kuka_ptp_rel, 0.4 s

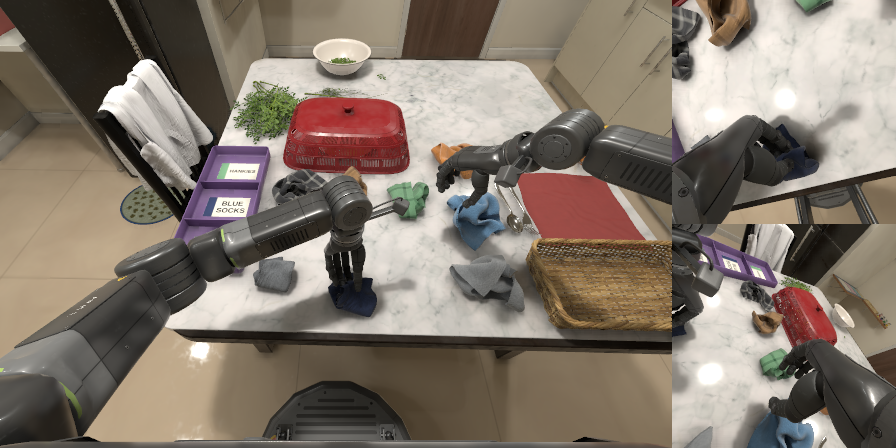R joints 89 62 -99 101 88 -42 -1, 502 -254 179, 0 1 -100, 77 64 1, 44, tips 15 18 124, 21 76 125, 4 77 125, -12 77 122, -27 79 109. L joints 53 9 -71 87 56 -98 82, 357 -46 52, -65 -15 -75, -73 -17 66, 1, tips 15 -39 124, 24 -55 126, 4 -56 125, -13 -50 122, -28 -52 109. Torso joints 320. Base. Head 0 52. Camera 78 -2 643, 60 0 -80, 0 -100 0

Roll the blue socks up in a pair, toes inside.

L: PTP_REL {A1 -0.37, A2 0.80, A3 0.61, A4 -0.29, A5 -1.67, A6 1.07, A7 2.18}
L: GRIP(0.0)
L: SET_thumb({thumb_x 0.2, thumb_y -1.0, thumb_z 0.3})
L: SET_middle({middle_x -0.4, middle_y 1.1, middle_z -0.5})
L: SET_ring({ring_x -0.1, ring_y 1.4, ring_z 0.1})
L: SET_little({little_x -0.1, little_y 1.0, little_z 0.0})
